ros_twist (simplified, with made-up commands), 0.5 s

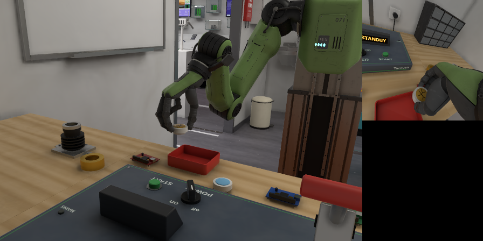R 537 -285 949, 11 11 -99, 73 -68 0, 34, tips 15 21 124, 24 70 125, 6 71 125, -10 42 56. Camera 1162 63 1185, -84 -46 -30, -49 87 2

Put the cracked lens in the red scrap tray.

twist: {linear: {x: -0.023, y: 0.071, z: -0.057}, angular: {x: -0.01, y: 0.00, z: 0.27}}
gripper: {position: 0.020}
thumb: {thumb_x: 0.000, thumb_y: 0.000, thumb_z: 0.000}
index: {index_x: 0.000, index_y: 0.000, index_z: 0.000}
middle: {middle_x: 0.000, middle_y: 0.000, middle_z: 0.000}
ring: {ring_x: 0.000, ring_y: 0.000, ring_z: 0.000}
